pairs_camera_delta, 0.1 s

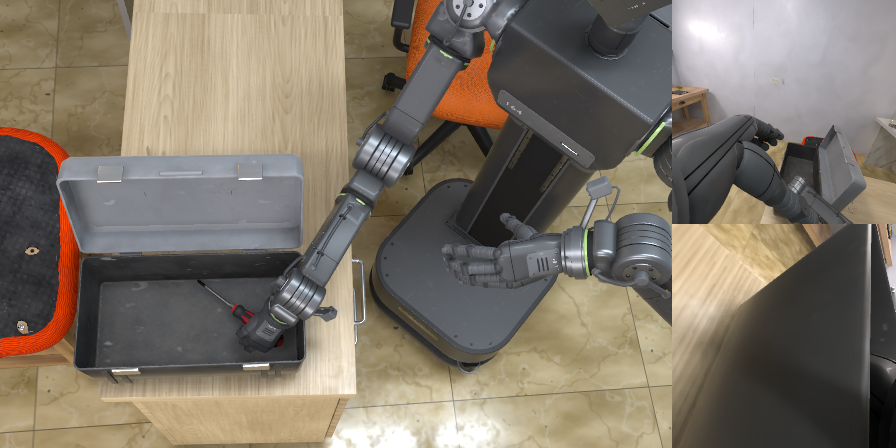R -141 198 1519, -25 -6 97, -48 87 -7, 23, tips 13 22 104, 17 56 105, 3 59 104, -10 55 102, -23 55 92. L 186 15 1043, -53 -28 80, 81 -45 38, 81, tips 13 10 103, 18 -89 104, 3 -89 105, -11 -90 102, -24 -88 86. Camera 1508, 6 -38 -92

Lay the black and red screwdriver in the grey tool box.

R: position x=+0 y=-1 z=-2 rotation rx=-0.1 ry=+0.2 rz=-0.1 grip=-14 thumb thumb_x=+0 thumb_y=+1 thumb_z=+0 index index_x=+0 index_y=-1 index_z=+0 middle middle_x=+0 middle_y=-1 middle_z=+0 ring ring_x=+0 ring_y=-1 ring_z=+0 little little_x=+0 little_y=+0 little_z=+0 | L: position x=+0 y=+0 z=+0 rotation rx=-0.1 ry=+0.0 rz=+0.0
